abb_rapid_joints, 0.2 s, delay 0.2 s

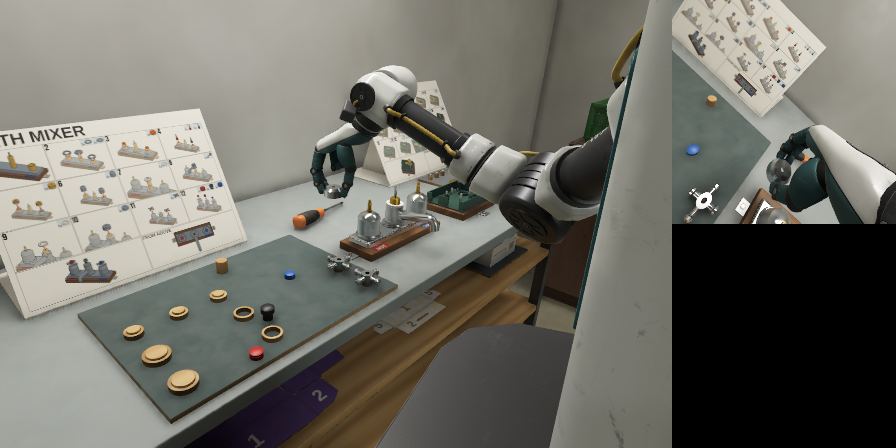R joints 28 47 89 45 -78 2, 532 -506 142, 0 0 -100, 100 -6 0, 30, tips 15 24 124, 24 70 125, 6 68 125, -10 43 56, -22 42 51. Torso joints 352. Base. Camera 79 219 434, 48 -78 -39, -85 -53 2
MoveAbsJ [27.5,46.7,88.8,44.7,-77.6,2.0], vmax, fine, tool0;
g_MoveTo 29.7;
Set_thumb [15.3,24.3,124.3];
Set_index [23.7,69.6,125.4];
Set_middle [6.0,68.4,125.1];
Set_ring [-9.8,42.9,55.8];
Set_little [-21.9,41.7,50.6];
Set_torso [352.1];
Set_base [0.0,0.0,0.0];

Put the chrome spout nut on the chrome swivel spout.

MoveAbsJ [26.3,61.5,78.9,66.3,-72.8,-14.0], vmax, fine, tool0;
g_MoveTo 14.8;
Set_thumb [17.1,44.8,118.4];
Set_index [22.1,58.1,122.5];
Set_middle [5.8,56.9,121.1];
Set_ring [-9.9,43.1,55.7];
Set_little [-21.6,41.7,50.5];
